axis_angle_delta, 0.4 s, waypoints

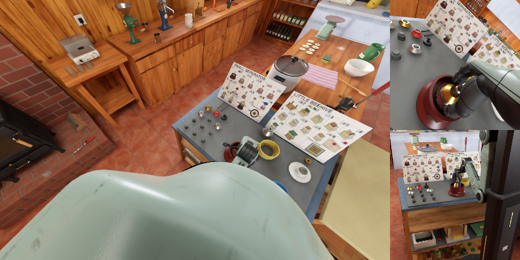R 493 -51 117, 0 -1 -100, 99 -12 0, 69, tips 19 12 149, 31 100 150, 8 101 150, -13 48 79. Base. Camera 89 34 852, 45 26 -85, 50 -87 0

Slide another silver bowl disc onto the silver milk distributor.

position: 1.0 1.4 6.4; rotation: 0.72 -0.66 -0.21 0.9; gripper: 7.0; thumb: 0.0 0.0 0.0; index: 0.0 0.0 0.0; middle: 0.0 -0.1 0.0; ring: 0.0 0.0 0.0
